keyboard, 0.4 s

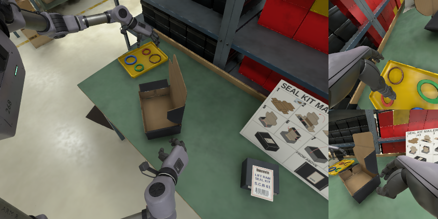R -30 666 245, -32 72 62, 82 -12 56, 30, tips 15 24 124, 22 69 126, 5 69 125, -13 70 122, -33 70 109. L -140 727 891, 6 100 0, -100 6 2, 96, tips 15 11 123, 26 -104 124, 5 -106 125, -16 -106 121, -40 -101 103. Base. Camera 841, -5 85 52, 100 6 0

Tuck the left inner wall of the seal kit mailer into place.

R> a22 f10 w12 k4 q10 l9 x1 L> d7 r10 s50 k2 e15 l6 x18 thumb 0 -8 0 index -1 8 0 middle 0 8 1 ring 2 10 0 little 0 4 1
